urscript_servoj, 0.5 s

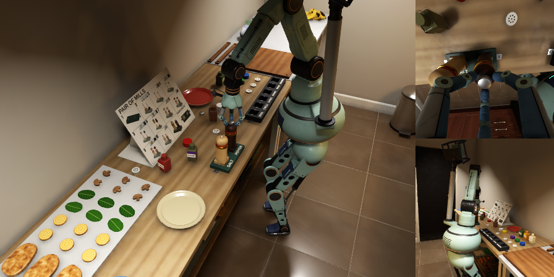R joints -39 17 112 -6 46 -167, 337 275 169, 0 0 -100, -87 -50 0, 33, tips 0 -25 147, 21 13 146, -21 13 147. Torso joints 294. Base. Camera 377 1540 1088, 4 -78 -63, -100 -4 -1
servoj([-0.6776, 0.2939, 1.9610, -0.0981, 0.7957, -2.9183])
rq_move(195)
set_thumb([0.000, -0.025, 0.147])
set_index([0.021, 0.013, 0.146])
set_middle([-0.021, 0.013, 0.147])
set_torso([0.294])
set_base([0.000, 0.000, 0.0000])

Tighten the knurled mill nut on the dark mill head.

servoj([-0.6763, 0.2946, 1.9586, -0.0929, 0.8005, -2.8981])
rq_move(218)
set_thumb([0.000, -0.016, 0.147])
set_index([0.015, 0.009, 0.146])
set_middle([-0.014, 0.008, 0.147])
